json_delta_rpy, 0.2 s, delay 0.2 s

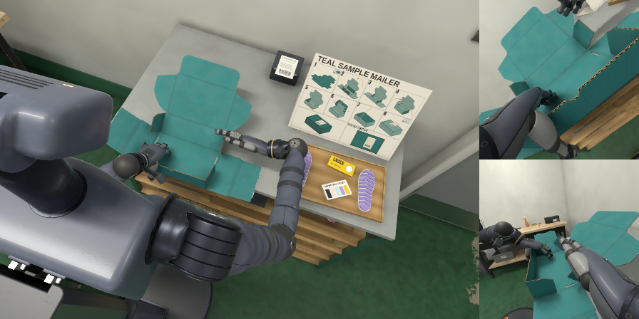R 433 -168 935, -57 54 -63, 53 82 22, 30, tips 55 104 75, 27 144 97, 4 153 102, -17 145 98, -40 123 85. L 367 70 833, 5 0 -100, -99 10 -5, 96, tips 16 8 123, 21 -106 124, 4 -106 125, -13 -107 121, -28 -104 102. Base. Camera -39 -268 1856, 46 7 -88, 32 -94 10

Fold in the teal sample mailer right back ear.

{"right": {"position": {"x": 16.3, "y": 30.8, "z": -11.4}, "rotation": {"roll": 1.9, "pitch": 3.3, "yaw": -4.7}}, "left": {"grip": 0.88}}
